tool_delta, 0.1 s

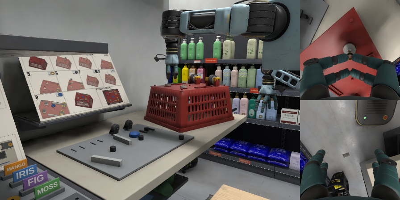R 650 257 1215, 0 100 0, -85 0 -52, 112, tips 19 -66 131, 19 66 131, -19 66 131, -19 -66 131. L 112 94 1151, 0 100 0, 2 0 100, 5, tips 19 10 109, 19 -11 109, -19 -8 107, -19 8 107. Base. Camera 303, 0 17 99, 100 0 0

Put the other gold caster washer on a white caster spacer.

R500500500 L504500513500500500495t500498498i500504497m500501500r500499500 B500500500
